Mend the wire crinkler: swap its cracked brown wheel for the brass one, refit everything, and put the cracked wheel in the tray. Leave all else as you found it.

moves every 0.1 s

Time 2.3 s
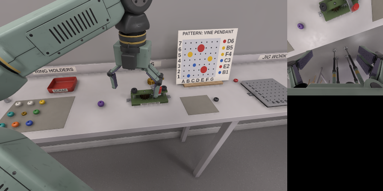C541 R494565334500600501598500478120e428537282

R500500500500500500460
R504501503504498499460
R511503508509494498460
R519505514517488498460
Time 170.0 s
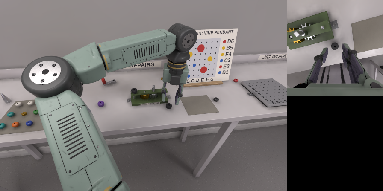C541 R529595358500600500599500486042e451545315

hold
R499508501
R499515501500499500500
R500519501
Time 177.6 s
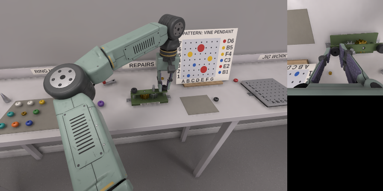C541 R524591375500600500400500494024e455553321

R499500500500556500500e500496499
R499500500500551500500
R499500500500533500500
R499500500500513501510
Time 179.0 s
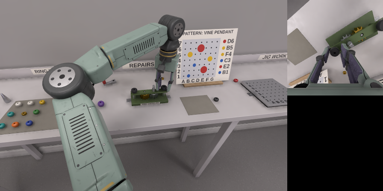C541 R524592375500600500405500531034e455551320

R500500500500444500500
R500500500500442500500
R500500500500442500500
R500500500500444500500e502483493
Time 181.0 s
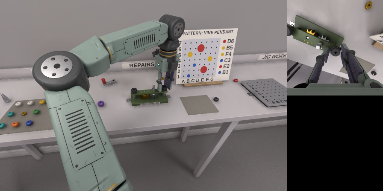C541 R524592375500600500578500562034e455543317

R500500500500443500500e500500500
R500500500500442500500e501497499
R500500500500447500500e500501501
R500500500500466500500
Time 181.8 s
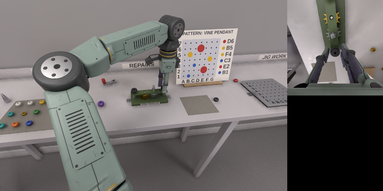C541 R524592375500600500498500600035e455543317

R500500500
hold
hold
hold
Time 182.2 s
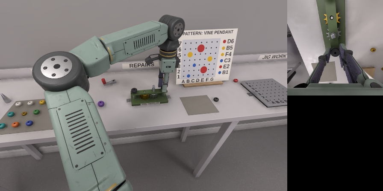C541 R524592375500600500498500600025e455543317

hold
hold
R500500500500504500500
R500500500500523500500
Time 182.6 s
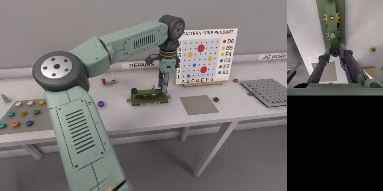C541 R524592375500600500499500600025e455543317

R500500500500545500500
R500500500500556500500e499517507
R500500500500557500500
R500500499500558500500
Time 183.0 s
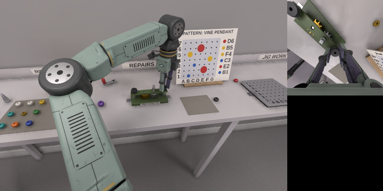C541 R524592375500600500566500575025e455549319

R500500499500557500500
R500500499500558500500
R500500499500559500500e500500500
R500500499500557500500
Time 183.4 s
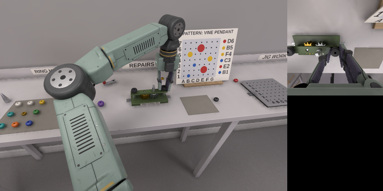C541 R524592375500600500600500502025e455552321

R499500498499558500500
R499500498499559500500e500497499
R499500498499559500500
R499500498500557501500
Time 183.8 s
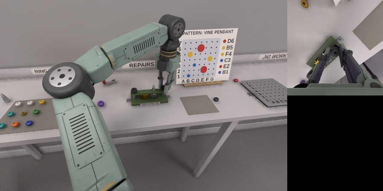C541 R524592375500600500569500427025e455552321

R498500499500559501500e500498499
R498500499499557501500
R498500499500558501500e500502501
R498500499500558500500e498497498
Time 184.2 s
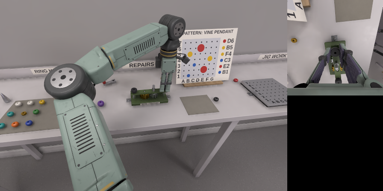C541 R524592375500600501492501400025e455553321

R498500500499559501500e500494498
R498500500500558501500
R498500500500558501500e500500500
R498500500500558501500e500497499
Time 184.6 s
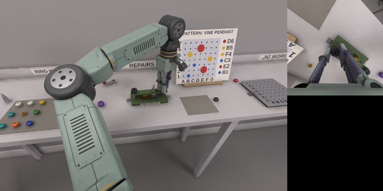C541 R524592375500600500427500431025e455553321

R498500501500559500500
R498500501500558500500e500500500
R498500501500557500500e500495498
R498499501501558500500
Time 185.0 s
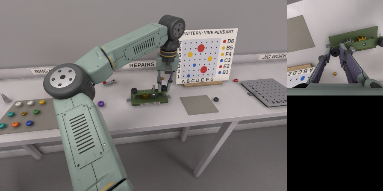C541 R524592375500600500402500520025e455552321

R499499501501553500500
R499499501500535500500
R499499501500514500510
hold
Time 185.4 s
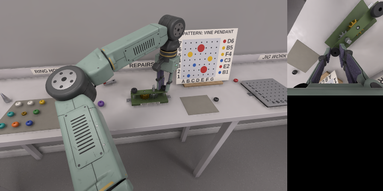C541 R524592375500600500424500565025e455554322

R499500501
hold
hold
hold
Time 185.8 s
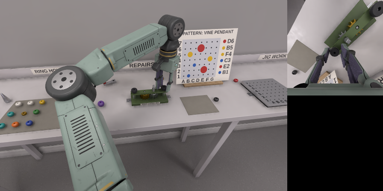C541 R524592375500600500424500565035e455554322

R501500500500477500500
R501500500500453500500
R500500500500443500500
R499500500500442500500
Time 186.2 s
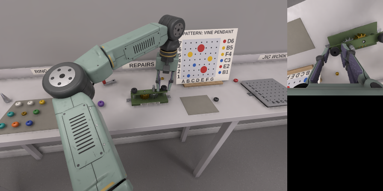C541 R524592375500600500400500507035e455551321

R500500500500443500500
R500500500500443500500
R500499500500442500500e501482493
R499499500500441500500
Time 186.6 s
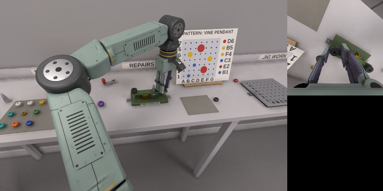C541 R524592375500600500427500431035e455546318

R500499500500442500500e501491496
R500501500500442500500e500500500
R500501500500441500500e501499500
R500500500500442500500e500502501
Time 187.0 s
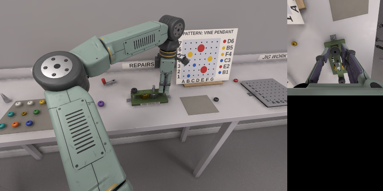C541 R524592375500600500502500400035e455543317

R500499500500442500500
R500500500500442500500e500499500
R500500500500441501500e500500500
R500500500500443500500e500500500
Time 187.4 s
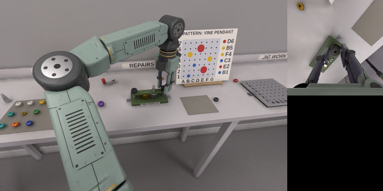C541 R524592375500600500576500435035e455543317

R500500500500442500500e500502501
R500500500500442500500
R500500500500441500500e500502501
R500500500500443501500e500501500
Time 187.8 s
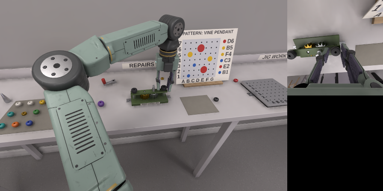C541 R524592375500600500600500502035e455543317

R500501500500442500500e500503502
R500500500500442500500e500501501
R500500500500442500500
R500500500500443500500e501499500
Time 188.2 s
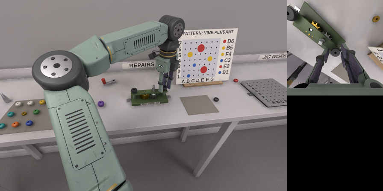C541 R524592375500600500556500583035e455543317

R500499500500442501500e501500500
R500500500500447500500
R500500500500465500500
R500500500500487500500
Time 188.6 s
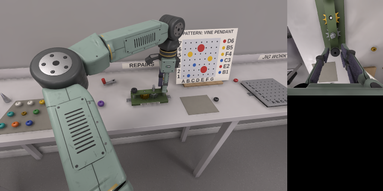C541 R524592375500600500498500600035e456541316

hold
R500500500500500500465
hold
hold
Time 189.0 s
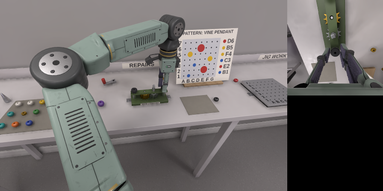C541 R524592375500600500498500600027e456541316

hold
hold
hold
hold
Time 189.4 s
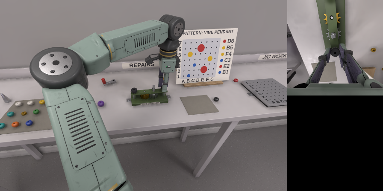C541 R524592375500600500498500600025e456541316

hold
R500500500500504500500
R500500500500523500500
R500500500500545500500
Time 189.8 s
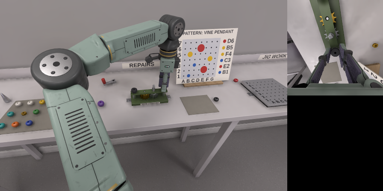C541 R524592375500600500520500598025e456541316

R500500500500556500500
R500500500500557500500
R500500499500558500500
R500500499500558500500
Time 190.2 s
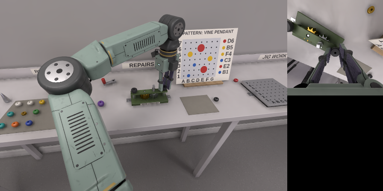C541 R524592375500600500585500552025e455547319

R500500499500559500500e499518507
R500500499500559500500
R500500499499558500500e501503502
R499500499499557500500e501495499
